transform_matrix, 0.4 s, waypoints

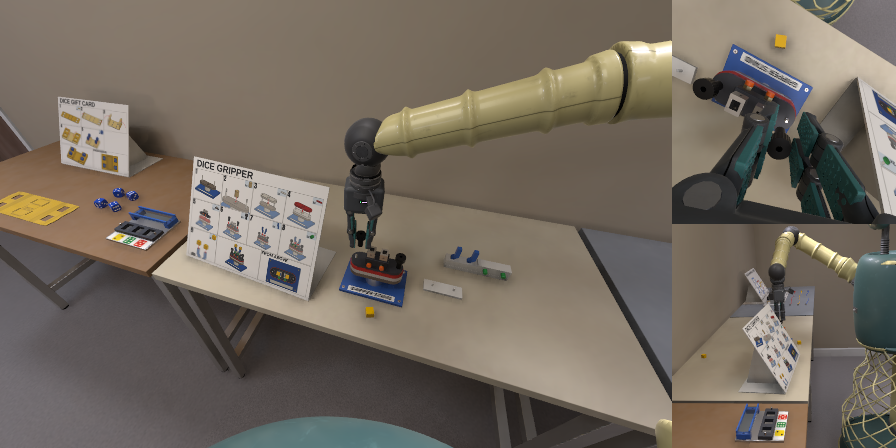R 601 -11 173, -1 -1 -100, 3 100 -1, 24. Base. Camera 135 8 605, 76 7 -65, 9 -100 0
matrix: -0.999 0.032 -0.013 0.601 0.032 0.999 -0.007 -0.011 0.012 -0.008 -1.000 0.173; gripper: 0.024
base: 0.000 0.000 0.000

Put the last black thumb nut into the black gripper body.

matrix: -1.000 0.011 -0.012 0.598 0.011 1.000 -0.007 -0.003 0.012 -0.007 -1.000 0.145; gripper: 0.016
